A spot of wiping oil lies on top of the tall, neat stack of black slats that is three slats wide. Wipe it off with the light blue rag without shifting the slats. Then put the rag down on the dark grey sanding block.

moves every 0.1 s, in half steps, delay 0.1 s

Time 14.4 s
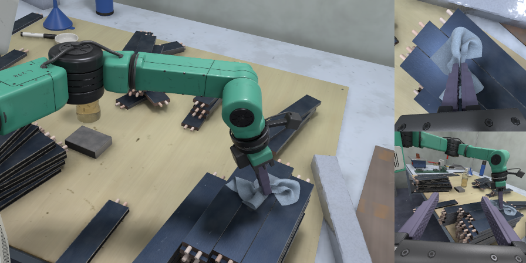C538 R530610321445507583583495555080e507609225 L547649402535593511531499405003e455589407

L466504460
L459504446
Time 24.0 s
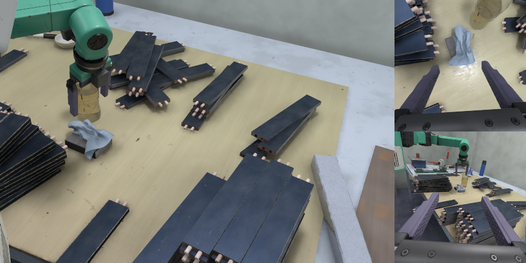C538 R530610322445507583583496555080e507609226 L446641457484594531563485576080e391582407

hold
hold
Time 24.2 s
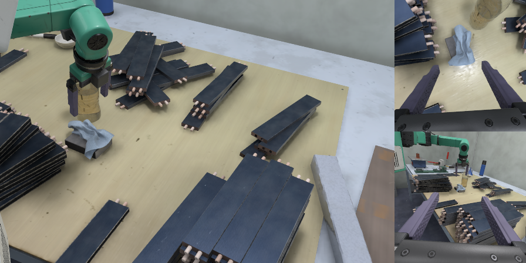C538 R530610322445507583583496555080e507609226 L446641457484594531563485576080e391582407

hold
hold
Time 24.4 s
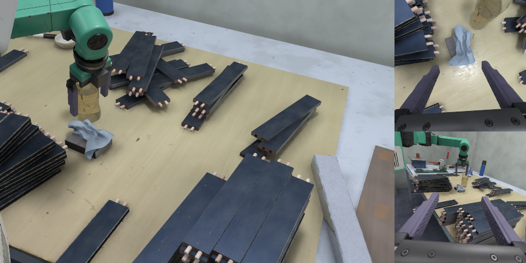C538 R530610322445507583583496555080e507609226 L446641457484594531563485576080e391582407

hold
hold
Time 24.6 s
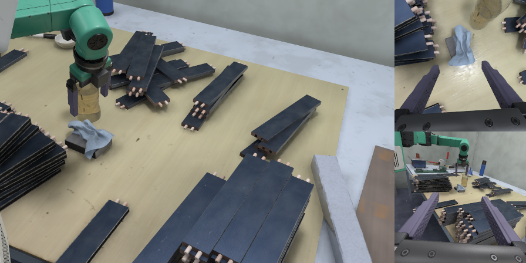C538 R530610322445507583583496555080e507609226 L446641457484594531563485576080e391582407

done
